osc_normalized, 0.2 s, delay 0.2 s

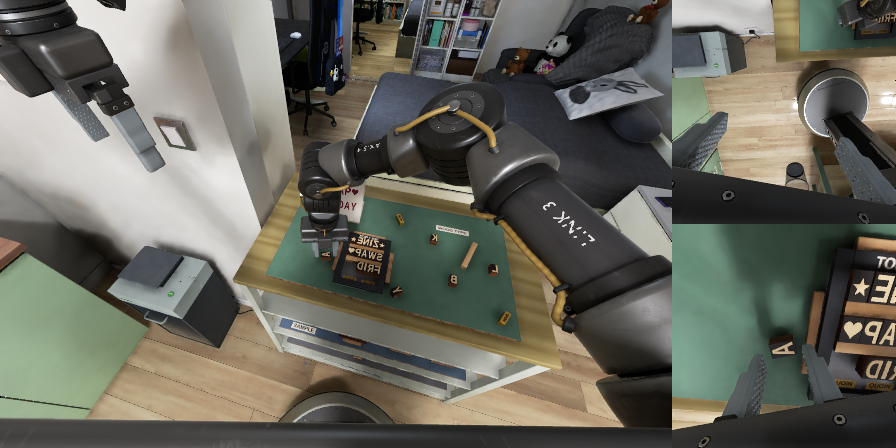R 521 33 48, 0 0 -100, 7 -100 0, 37. L 410 271 449, 0 0 -100, -52 -86 0, 110. Camera 127 1 638, 64 1 -77, 1 -100 0

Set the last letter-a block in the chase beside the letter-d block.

[0.000, 0.000, -0.019, 0.000, 0.000, 0.000, 0.32, 0.000, 0.000, 0.000, 0.000, 0.000, 0.000, -1.00]
